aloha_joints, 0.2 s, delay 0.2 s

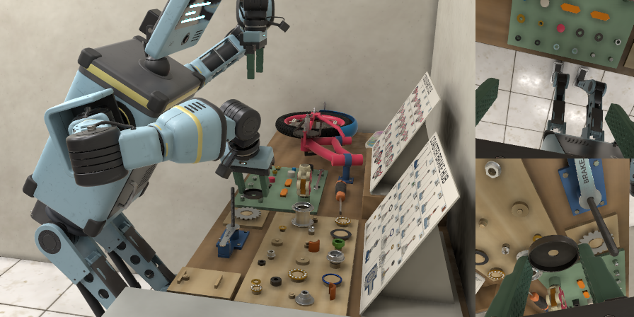R joints 137 65 -98 119 -68 71 -30, 449 -222 153, 6 42 -91, -99 13 0, 48. L joints 156 47 -78 113 -50 113 -103, 354 213 353, 0 0 -100, 0 -100 0, 110. Torso joints 363. Base. Camera 715 -1389 627, -24 92 -32, 97 25 -1
[2.726, 0.824, -1.366, 1.969, -0.867, 1.968, -1.799, 1.00, 2.396, 1.133, -1.710, 2.084, -1.187, 1.239, -0.526, 0.44, 0.363, 0.000, 0.000, 0.000]

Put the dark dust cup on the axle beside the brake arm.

[2.726, 0.823, -1.366, 1.968, -0.868, 1.968, -1.800, 1.00, 2.470, 1.163, -1.641, 2.274, -1.156, 1.260, -0.282, 0.35, 0.364, 0.000, 0.000, 0.000]
